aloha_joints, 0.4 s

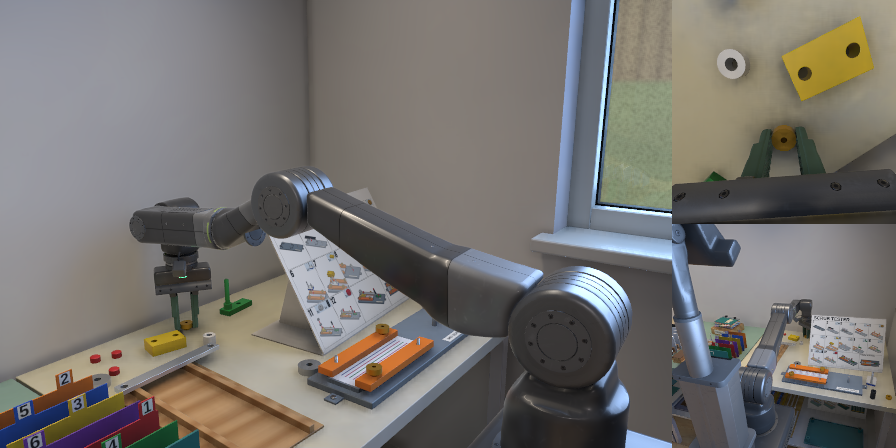R joints -2 83 13 0 85 38, 838 -36 19, 0 0 -100, 58 81 0, 25. Torso joints 442. Base. Camera -115 690 508, 59 -77 -24, -80 -61 -1
[-0.038, 1.441, 0.220, 0.000, 1.481, 0.657, 0.23, 0.442, 0.000, 0.000, 0.000]

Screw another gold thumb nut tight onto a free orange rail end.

[-0.049, 1.238, 0.540, 0.000, 1.365, 0.473, 0.17, 0.442, 0.000, 0.000, 0.000]
